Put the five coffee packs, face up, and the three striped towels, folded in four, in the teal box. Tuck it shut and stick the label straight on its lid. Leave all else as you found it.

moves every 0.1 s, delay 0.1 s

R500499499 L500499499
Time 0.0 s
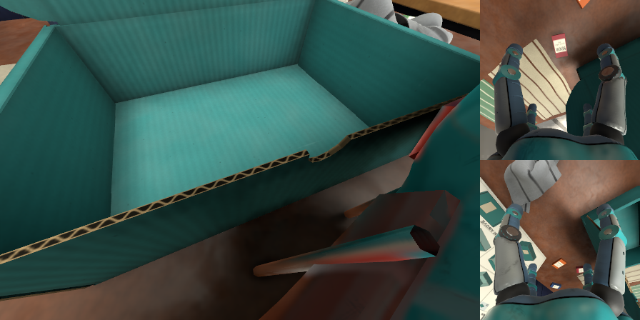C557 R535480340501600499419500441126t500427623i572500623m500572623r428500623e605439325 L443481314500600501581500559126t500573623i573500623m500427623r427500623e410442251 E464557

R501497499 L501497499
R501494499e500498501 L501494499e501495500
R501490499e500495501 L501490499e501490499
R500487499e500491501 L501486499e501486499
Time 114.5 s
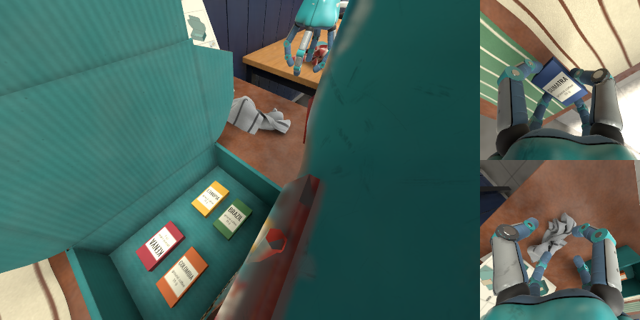C552 R541544356500600500448500415079t500451623i533500623m500543623r470500623e584433342 L395557186500600500567500574040t500529623i542500623m500475623r458500623e406471122 E442552

L533498529i487501498r513501498e489514520
L534498529i487501498r513501498e488512523
L533498529i487501498r513501498e489515525
L532498530500499500500i487501498r513501498
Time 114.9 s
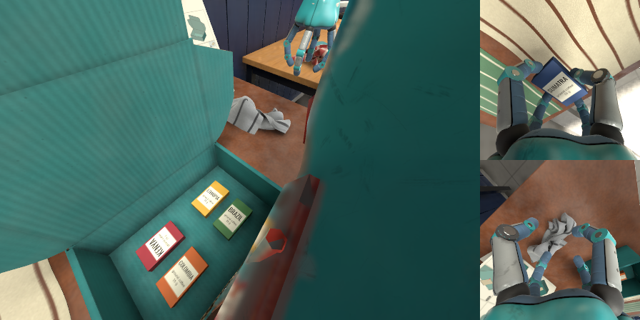C552 R541544356500600500448500415079t500451623i533500623m500543623r470500623e584433342 L410557199500600500567500574040t500529623i542500623m500475623r458500623e401477132 E442552

L532499530i487501498r513501498
L533499530i487501498r513501498
L533499530i487501498r513501498
R500499500 L533499529i487501498r513501498
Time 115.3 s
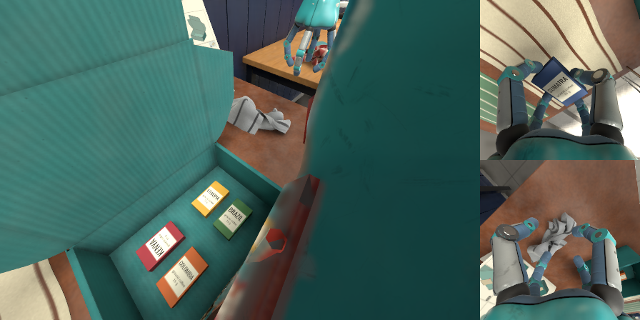C552 R541544356500600500448500415079t500451623i533500623m500543623r470500623e584433343 L424557213500600500566500575040t500529623i542500623m500475623r458500623e397487147 E442552

L533499529i487502498m500512495r513502498
L533499530i487502498r513502498
L533499530i487502498r513502498
L533499530i487502498r513502498
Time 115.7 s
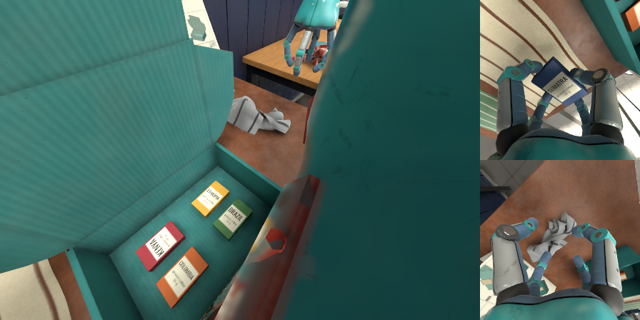C552 R541544356500600500448500415079t500451623i533500623m500543623r470500623e584433343 L439557226501600500566500575040t500529623i542500623m500475623r458500623e398496166 E442552

L532498530500500501500i487502498r513502498
L531498530i487502498r513502498
L531499531i487502498r513502498
L531499532i487502498r513502498
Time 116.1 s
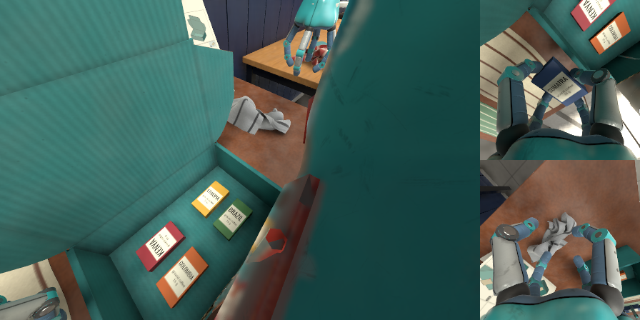C552 R541544356500600500448500415079t500451623i533500623m500543623r470500623e584433343 L453557239500600500566500575040t500529623i542500623m500475623r458500623e404502186 E442552

L530500533i487502498r513502498
L530501533i487502498r513502498
L529503532i487502498r513502498
L529504532i487502498r513502498
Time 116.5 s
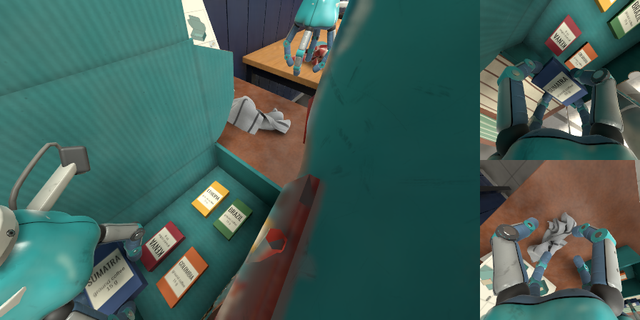C552 R541544356500600500448500415079t500451623i533500623m500543623r470500623e584433343 L466558254500600500566500575040t500529623i542500623m500475623r458500623e414505203 E442552

L529505532i487502498r513502498
L525505529i487502498r513502498
L521504524i487502498r513502498
L516502518i487502498r513502498
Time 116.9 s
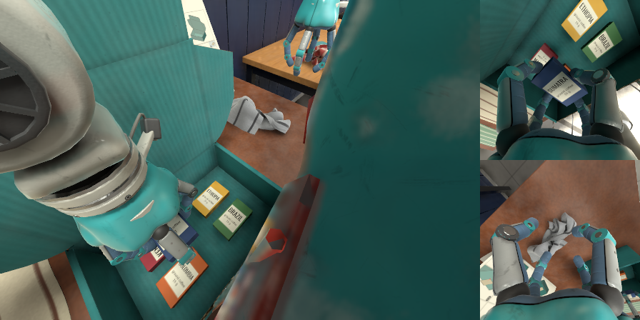C552 R541544356500600500448500415079t500451623i533500623m500543623r470500623e584433342 L477561267500600499566500575040t500529623i542500623m500475623r458500623e426505216 E442552

L511501512i487502498r513502498
L506501506i487502498r513502498
Li487502498r513502498
Li487502498r513502498
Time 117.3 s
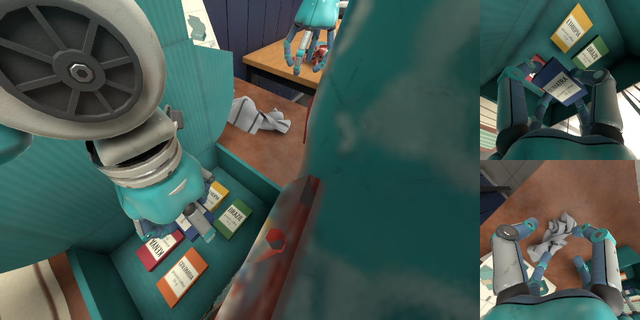C552 R541544356500600500448500415079t500451623i533500623m500543623r470500623e584433343 L480562270500600500566500575040t500529623i542500623m500475623r458500623e429505219 E442552

Li487502498r513502498
Li487502498r513502498
Li487502498r513502498
L500505499i487502498r513502498
L498516498i487502498r513502498
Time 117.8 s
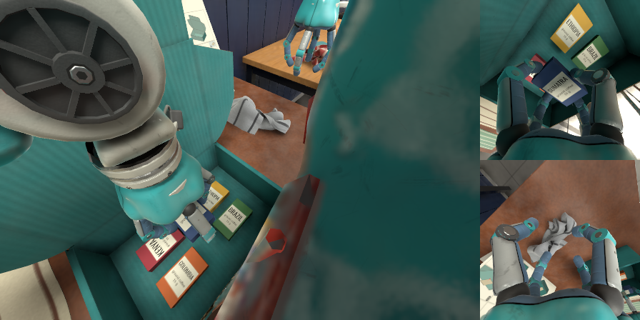C552 R541544356500600500448500415079t500451623i533500623m500543623r470500623e584433343 L480563270500600500566500575040t500529623i542500623m500475623r458500623e429506218 E442552

L498524498i487502498r513502498
L499527499i487502498r513502498
L500527499i487502498r513502498
L501526499i487502498m500512496r513502498
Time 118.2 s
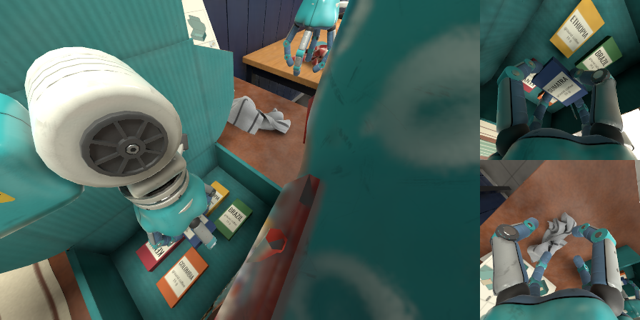C552 R541544356500600500448500415079t500451623i533500623m500543623r470500623e584433343 L479575269500600500566500575040t500529623i542500623m500475623r458500623e431510217 E442552

L501520500i487502498r513502498
Li487502498r513502498
Li487502498r513502498
Li487502498r513502498
